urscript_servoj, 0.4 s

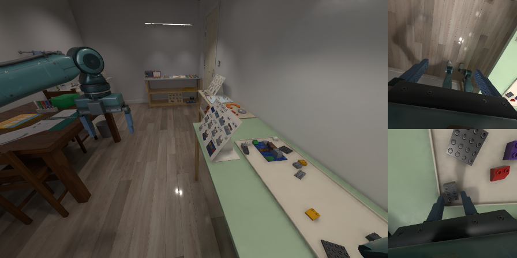R joints 69 135 -118 135 -112 50 -4, 77 -464 51, 0 0 -100, 15 -99 0, 40. L joints 108 31 -90 74 103 -103 44, 533 184 345, 0 0 -100, 0 -100 0, 110. Torso joints 399. Base. Camera 118 -17 571, 85 -16 -51, -19 -98 0
servoj([1.2055, 2.3620, -2.0608, 2.3523, -1.9605, 0.8657, -0.0773]) # right
rq_move(163) # right
servoj([1.8888, 0.5467, -1.5701, 1.2947, 1.7909, -1.8026, 0.7740]) # left
rq_move(0) # left
set_torso([0.399])
set_base([0.000, 0.000, 0.0000])

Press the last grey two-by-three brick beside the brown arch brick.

servoj([1.2266, 2.3224, -2.1058, 2.3289, -1.9893, 0.8466, -0.0397]) # right
servoj([1.8886, 0.5481, -1.5700, 1.2961, 1.7910, -1.8024, 0.7741]) # left
set_base([0.000, 0.000, -0.0001])
